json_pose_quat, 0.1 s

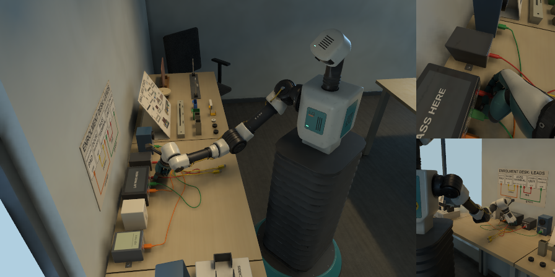R 576 -524 19, 55 -6 -83, -64 -67 -37, 0, tips 17 36 106, 18 57 108, 7 45 63, -10 43 56, -22 42 51. Base. Camera 1156 472 1048, -56 -59 -58, -72 70 -1
{"arm": {"position": [0.576, -0.524, 0.019], "rotation": [0.090, -0.872, 0.394, -0.275], "gripper": 0.000, "thumb": [0.017, 0.036, 0.106], "index": [0.018, 0.057, 0.108], "middle": [0.007, 0.045, 0.063], "ring": [-0.010, 0.043, 0.056], "little": [-0.022, 0.042, 0.051]}, "base": [0.000, 0.000, 0.000]}

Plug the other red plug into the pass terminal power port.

{"arm": {"position": [0.583, -0.528, 0.020], "rotation": [0.091, -0.872, 0.393, -0.276], "gripper": 0.001, "thumb": [0.021, 0.054, 0.095], "index": [0.023, 0.038, 0.096], "middle": [0.006, 0.045, 0.063], "little": [-0.021, 0.042, 0.052]}}
